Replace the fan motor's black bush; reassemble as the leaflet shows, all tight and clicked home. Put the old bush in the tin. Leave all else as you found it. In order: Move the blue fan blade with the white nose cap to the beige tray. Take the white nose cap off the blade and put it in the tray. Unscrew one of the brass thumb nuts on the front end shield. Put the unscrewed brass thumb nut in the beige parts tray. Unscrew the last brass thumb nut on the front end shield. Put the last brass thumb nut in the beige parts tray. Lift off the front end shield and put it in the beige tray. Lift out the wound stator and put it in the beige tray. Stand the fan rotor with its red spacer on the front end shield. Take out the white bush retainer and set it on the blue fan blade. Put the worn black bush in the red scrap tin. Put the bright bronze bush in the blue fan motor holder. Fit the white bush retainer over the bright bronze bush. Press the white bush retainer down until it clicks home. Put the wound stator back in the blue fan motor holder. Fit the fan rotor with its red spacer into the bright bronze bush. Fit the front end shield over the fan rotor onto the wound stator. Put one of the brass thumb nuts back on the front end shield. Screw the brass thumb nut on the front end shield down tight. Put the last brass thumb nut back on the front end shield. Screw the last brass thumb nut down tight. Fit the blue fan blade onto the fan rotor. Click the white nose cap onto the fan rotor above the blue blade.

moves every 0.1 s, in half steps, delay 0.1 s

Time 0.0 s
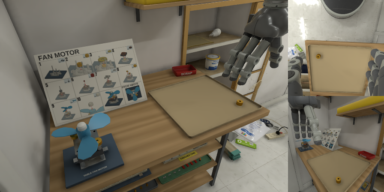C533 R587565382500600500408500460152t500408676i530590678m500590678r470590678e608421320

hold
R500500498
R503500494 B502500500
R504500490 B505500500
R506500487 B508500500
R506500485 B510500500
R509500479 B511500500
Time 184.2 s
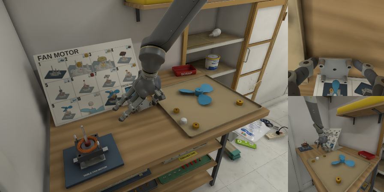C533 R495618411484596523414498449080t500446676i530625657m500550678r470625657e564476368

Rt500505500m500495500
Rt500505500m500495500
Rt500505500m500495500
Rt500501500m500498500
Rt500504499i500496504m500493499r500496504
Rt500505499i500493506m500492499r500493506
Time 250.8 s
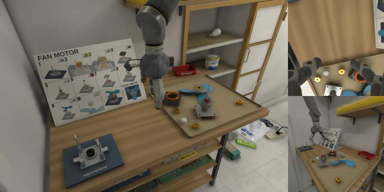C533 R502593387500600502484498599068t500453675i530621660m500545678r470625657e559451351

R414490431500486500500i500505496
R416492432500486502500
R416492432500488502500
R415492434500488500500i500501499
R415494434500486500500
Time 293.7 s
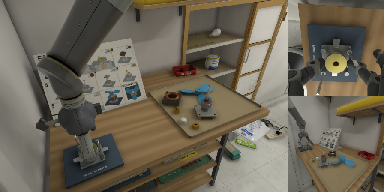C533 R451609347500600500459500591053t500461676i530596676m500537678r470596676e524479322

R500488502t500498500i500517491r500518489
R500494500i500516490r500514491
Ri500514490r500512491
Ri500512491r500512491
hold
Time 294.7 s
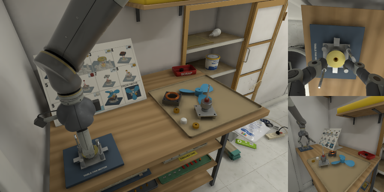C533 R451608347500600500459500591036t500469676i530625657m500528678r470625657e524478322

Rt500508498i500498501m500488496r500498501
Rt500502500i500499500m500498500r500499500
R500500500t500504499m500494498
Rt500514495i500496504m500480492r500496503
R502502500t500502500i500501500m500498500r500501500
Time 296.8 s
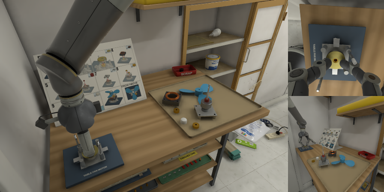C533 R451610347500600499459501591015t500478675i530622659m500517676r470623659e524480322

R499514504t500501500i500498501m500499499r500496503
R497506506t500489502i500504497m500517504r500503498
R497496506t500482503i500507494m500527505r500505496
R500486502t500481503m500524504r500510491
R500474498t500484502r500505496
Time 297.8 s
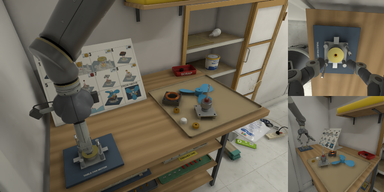C533 R451598347500600500459500591050t500462676i530622659m500535678r470625657e527470322

R500476500
R500486498
R500494498
hold
hold
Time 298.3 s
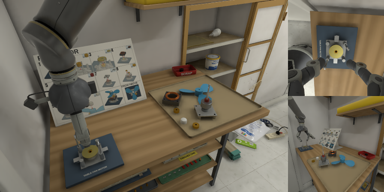C533 R451593347500600500459500591050t500462676i530622659m500535678r470625657e528468321

R502500500
Rt500492503i500499501m500508502r500495504
Rt500474506i500488509m500521504r500485512
Rt500457503i500481513m500541503r500474518
Rt500453498i500473516m500543499r500471517
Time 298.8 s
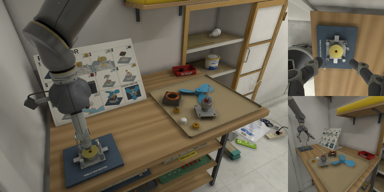C533 R451593347500600500459500591089t500443681i530613667m500555683r470613667e528468321

R500500500i500478512
Rt500481495i500486507m500519496r500488505
Rt500490496m500510497
Rt500495498
Rt500501498i500495500m500498499r500495500
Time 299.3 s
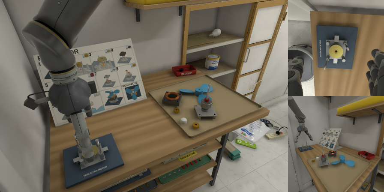C533 R451593347500600500459500591152t500408676i530591678m500590678r470591678e528468321

R503494505500504500500t500511500i500487500m500489500r500487501
R511488510500512500500t500511500m500488500r500488500
R524486524500522500500t500510499i500490499m500489499r500489499
R536488538500532500500t500508499i500490499m500489499r500490499
R552494553500544500500t500507500i500489500m500489500r500489500
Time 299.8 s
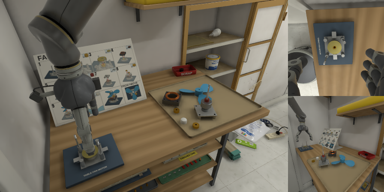C533 R456590352500600500474500597130t500421676i530575678m500574678r470574678e530464323

R563498563500554500500t500506500i500488500m500488500r500488500
R570502568500558500500t500507500i500495500m500494500r500494500
R572504570500560500500t500508500i500495500m500495500r500495500
R573508573500562500500t500508499i500497500
R573508573500562500500t500500501m500497500r500497500
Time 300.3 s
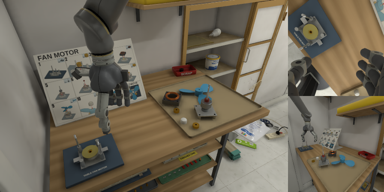C533 R475591371500600500530500595109t500431676i530564678m500563678r470563678e536457329

R574510571500562500500t500511501i500491500m500491500r500491500
R572512570500562498500t500503500i500499500m500499500r500499500
R572512570500560498500t500513500i500494501m500495501r500495501
R571514572500560500500t500500499i500503500m500504500r500504500
R572516570500562500500
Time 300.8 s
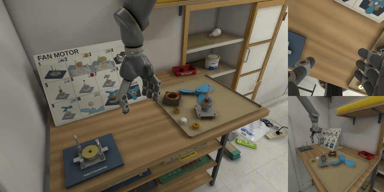C533 R495595390500600499579501562096t500440677i530559679m500559678r470558678e541457336

R573516573500562500500
R572516570502560500500
R570518570502560500500
R568520568500558498500
R565522565500556498500
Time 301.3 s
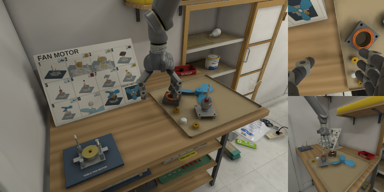C533 R515600410500600500600500507102t500436676i530562678m500562678r470562678e545462345

R556522556500550500500
R547520546502542500500
R539520537502534500500
R526520526500526500500
R516516515500516500500
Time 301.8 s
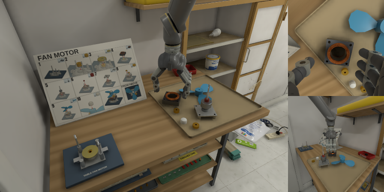C533 R527606422500600499595500469103t500436676i530562678m500562678r470562678e547470352

R507510507502508500500
R504506503502504500500
R502502500500502500500
hold
hold
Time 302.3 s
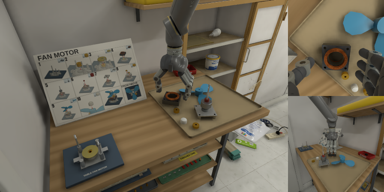C533 R528607423500600500593500464103t500436676i530562678m500562678r470562678e547471353

R500508500t500506500i500496500m500495500r500495500
R498520500i500495500
R500530500i500495500m500495500r500495500
R502534500i500495500m500495500r500495500e502522511
R500530500i500495500m500495500r500495500e504518511
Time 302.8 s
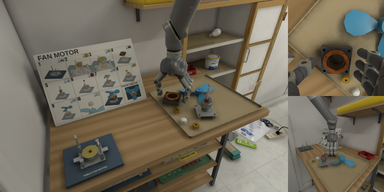C533 R528613423500600500594500465092t500441676i530557678m500557678r470557678e547475354

R500520500i500495500m500495500r500495500
R500512498t500502500i500495500m500495500r500495500
Rt500503500i500495500m500495500r500495500
Rt500504500i500495500m500495500r500495500
Rt500504500i500495500m500495500r500495500
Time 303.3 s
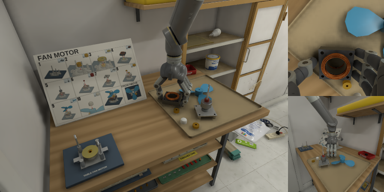C533 R528616422500600500594500465080t500444676i530548678m500548678r470548678e547477355

Rt500504500i500495500m500495500r500495500
Rt500504500i500495500m500495500r500495500
Rt500505500i500499500m500499500r500500501
Rt500505500i500501500m500501500r500501500
Rt500505500i500501500m500501500
Rt500500499
Rt500510498i500493499m500493499r500493499
Rt500521496i500486498m500487498r500487498
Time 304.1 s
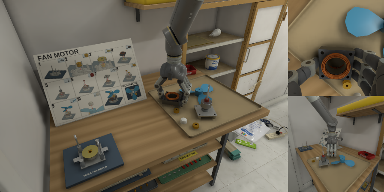C533 R528616422500600500594500465070t500452675i530545678m500545678r470546678e547477355

Rt500530494i500482498m500482498r500483498
Ri500483498
R500498502t500530494i500482498m500482498r500483498
R500492502i500482497
R498484500m500482497
R489474490500496500500t500530493
R479466478500490500500
R462458461500486500500
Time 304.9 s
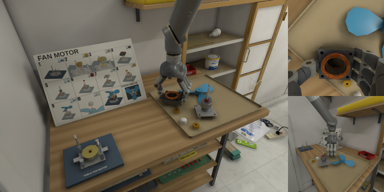C533 R526613421500600499594500467070t500452675i530545678m500545678r470545678e546474353

R447456449500484500500
R437458437500482500500
R434462433500480500500
R430464430500480500500
R430466430500480500500
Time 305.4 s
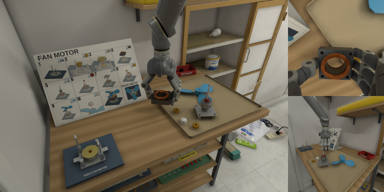C533 R510603406500600500599500483070t500452675i530545678m500545678r470545678e540464340

R430466430500480500500
R430468428498480500500
R429470428498480500500
R430472430500480500500
R428472430500480500500
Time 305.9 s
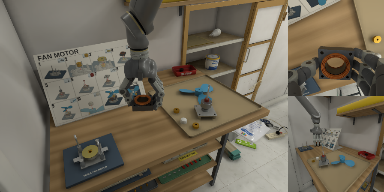C533 R490596386500600500600500503070t500452675i530545678m500545678r470545678e534460326

R430472428500480500500
R429474428500480500500
R428476430500480500500
R429478428498480502500
R430480430498480502500
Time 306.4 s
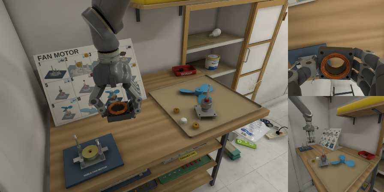C533 R470590367500600500598500522070t500452675i530545678m500545678r470545678e528460314

R435482435500480500500
R441486440500482500500
R450492447500486502500
R460498459500488502500
R474506474500492502500
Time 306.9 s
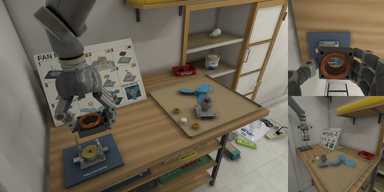C533 R454588350500600500593500538070t500452675i530545678m500545678r470545678e524465307

R486516486500496500500
R495516495
R500510498
R502502500500500502500
hold
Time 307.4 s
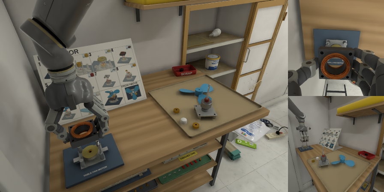C533 R451592347501600500591500541070t500452675i530545678m500545678r470545678e522469307

hold
hold
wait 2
R502492500
hold
hold
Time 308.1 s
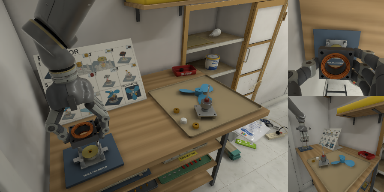C533 R451592347500600499591500541070t500452675i530545678m500545678r470545678e523469307

hold
R502498500
R504502501
R504504501
R502504500
R500502500
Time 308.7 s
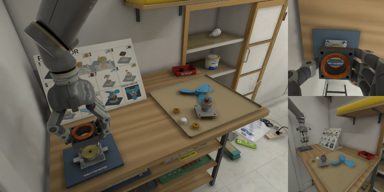C533 R451594348500600499591500541070t500452675i530545678m500545678r470545678e522469307

R500502498
R502502498
R502500500
R502498500
hold
